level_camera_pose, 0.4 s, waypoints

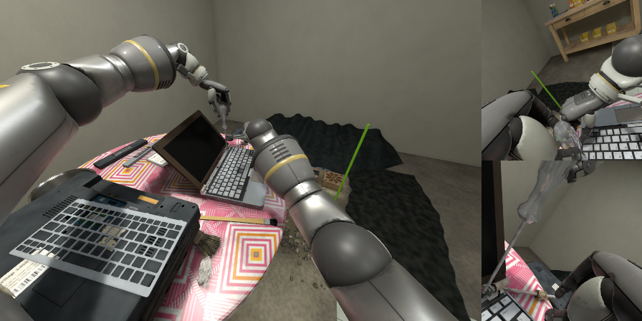R 19 321 542, -12 90 41, 4 -41 91, 7, tips 13 25 105, 13 53 106, 6 37 62, -8 34 55, -18 33 50. L -59 205 524, 16 95 -25, -96 9 -25, 8, tips 16 -24 104, 13 -50 105, 5 -38 52, -9 -36 47, -18 -35 43. Camera 386, 0 61 79, 100 0 0
R505580385488590541504459591007t500500500i500500500m500500500r500500500l500500500 L485551381516595475404509475008t500500500i500500500m500500500r500500500l500500500

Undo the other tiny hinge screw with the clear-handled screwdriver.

R505581386488590541504459591007t500501500 L485552381511596473401508489000t491482494i503517493r500501500l501501501
